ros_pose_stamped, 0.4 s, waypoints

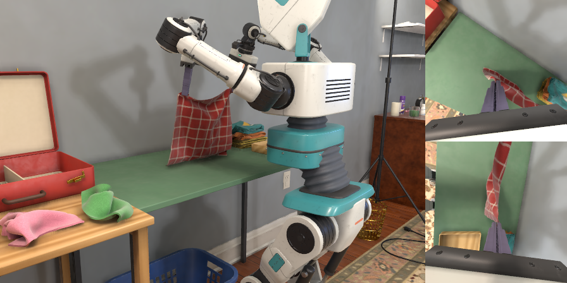R 486 -120 313, 33 5 -94, 94 -5 33, 2. L 499 155 312, 32 -7 -94, 55 -80 25, 2. Base. Camera -621 1139 421, 69 -70 -20, -71 -70 0
right_pose: {position: {x: 0.4858, y: -0.1197, z: 0.3127}, orientation: {x: 0.712, y: 0.681, z: 0.138, w: 0.100}}
right_gripper: {position: 0.0017}
left_pose: {position: {x: 0.4986, y: 0.1549, z: 0.3124}, orientation: {x: 0.936, y: 0.308, z: 0.145, w: 0.087}}
left_gripper: {position: 0.0020}
base: {forward: 0.0000, left: 0.0000, turn_left: 0.000}

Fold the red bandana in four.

right_pose: {position: {x: 0.5102, y: -0.1237, z: 0.3345}, orientation: {x: 0.712, y: 0.681, z: 0.141, w: 0.102}}
right_gripper: {position: 0.0000}
left_pose: {position: {x: 0.5231, y: 0.1526, z: 0.3345}, orientation: {x: 0.889, y: 0.418, z: 0.148, w: 0.112}}
left_gripper: {position: 0.0000}
